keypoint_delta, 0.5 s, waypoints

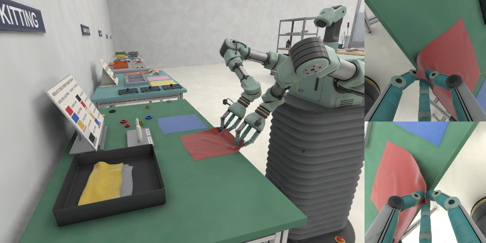R 191 455 1030, -60 79 -14, 77 61 18, 2, tips 0 -10 148, 8 5 149, -7 5 149. L 230 455 870, -60 79 -14, -77 -62 -17, 0, tips 0 8 147, 6 -5 148, -4 -5 148. Base. Camera 481, -2 37 93, 100 5 0

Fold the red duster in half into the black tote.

R484458497487489496511510502t500521488i475485481m526485481 L481458495485487498511509504t500481489i478515483m521515483 B500500500
